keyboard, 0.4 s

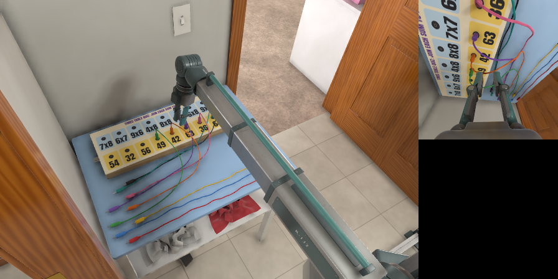R -91 877 807, -17 97 -16, 70 0 -72, 21. Base. Camera 1030, 2 78 63, 100 -2 0

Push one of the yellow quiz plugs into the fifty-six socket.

> d78 r2 s18 i10 e3 l11
